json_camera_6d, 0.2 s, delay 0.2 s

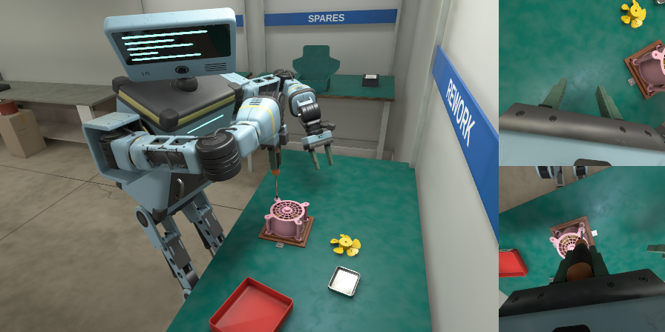R 89 -8 1087, 10 88 46, 44 -45 78, 30. L 290 -6 1262, 28 96 4, -89 27 -38, 55. Base. Camera 751, -6 -87 -49
{"right": {"position": [0.089, -0.008, 1.087], "rotation": [-0.892, -0.122, 0.435, 0.440, -0.452, 0.776], "gripper": 0.030}, "left": {"position": [0.290, -0.006, 1.262], "rotation": [0.372, -0.068, -0.926, -0.886, 0.270, -0.376], "gripper": 0.055}, "base": [0.000, 0.000, 0.000]}

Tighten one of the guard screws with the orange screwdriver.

{"right": {"position": [0.087, -0.003, 1.087], "rotation": [-0.201, -0.413, 0.888, 0.977, -0.145, 0.154], "gripper": 0.000}, "left": {"position": [0.290, -0.006, 1.261], "rotation": [0.372, -0.068, -0.926, -0.886, 0.270, -0.376], "gripper": 0.055}, "base": [0.000, 0.000, 0.000]}
